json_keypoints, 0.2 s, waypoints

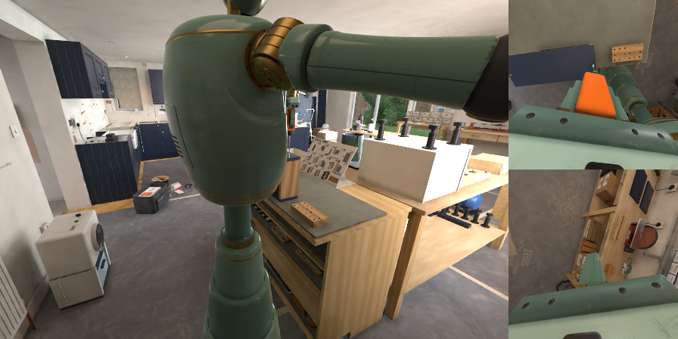R 491 -639 1328, 35 -50 -79, 47 -64 61, 0. L 419 287 1309, 0 0 -100, -35 -94 0, 42. Base. Camera -235 -637 1431, 41 85 -32, 90 -43 -1
{"right": {"points": [449.3, -578.9, 1423.2, 486.1, -632.9, 1322.1, 495.5, -645.6, 1334.3]}, "left": {"points": [418.7, 287.2, 1429.4, 408.1, 257.7, 1309.5, 430.0, 315.5, 1309.3]}, "base": [0.0, 0.0, 0.000]}

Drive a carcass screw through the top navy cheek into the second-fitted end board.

{"right": {"points": [449.0, -579.1, 1423.1, 485.9, -633.1, 1322.0, 495.3, -645.8, 1334.3]}, "left": {"points": [419.1, 287.0, 1425.1, 410.4, 262.3, 1305.1, 428.7, 310.7, 1305.0]}}
